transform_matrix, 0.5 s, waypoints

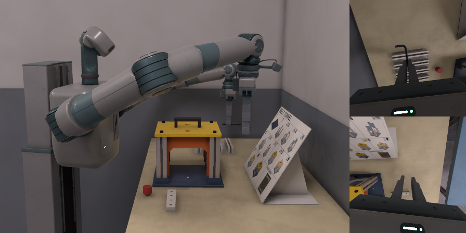R 647 -167 278, 0 0 -100, 2 -100 0, 24. L 514 610 132, 0 -11 -99, 24 -97 11, 6. Base. Camera 720 -1487 580, -22 96 -20, 97 22 0
right matrix: 1.000 0.018 -0.002 0.647 0.018 -1.000 0.005 -0.167 -0.002 -0.005 -1.000 0.278; gripper: 0.024
left matrix: 0.972 0.237 0.004 0.514 0.235 -0.965 -0.113 0.610 -0.023 0.111 -0.994 0.132; gripper: 0.006
base: 0.000 0.000 0.000

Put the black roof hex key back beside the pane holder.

right matrix: 1.000 0.018 -0.003 0.647 0.018 -1.000 0.004 -0.167 -0.002 -0.004 -1.000 0.278
left matrix: 0.960 0.279 -0.001 0.498 0.279 -0.960 -0.006 0.707 -0.003 0.005 -1.000 0.033; gripper: 0.000
